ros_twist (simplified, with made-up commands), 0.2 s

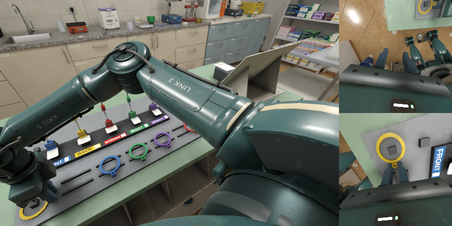R 441 63 26, -1 0 -100, 98 -19 -1, 16. L 360 280 249, 0 0 -100, -50 -87 0, 40. Base. Head -43 40. Camera 91 -58 464, 56 -52 -64, -68 -73 0

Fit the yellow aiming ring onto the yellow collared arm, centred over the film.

right_twist: {linear: {x: 0.000, y: 0.000, z: 0.000}, angular: {x: 0.00, y: 0.00, z: 0.00}}
right_gripper: {position: 0.000}
left_twist: {linear: {x: 0.000, y: 0.000, z: 0.000}, angular: {x: 0.00, y: 0.00, z: 0.00}}
left_gripper: {position: 0.040}
cmd_vel: {linear: {x: 0.000, y: 0.000}, angular: {z: 0.00}}
head: {pan: 0.00, tilt: 0.00}
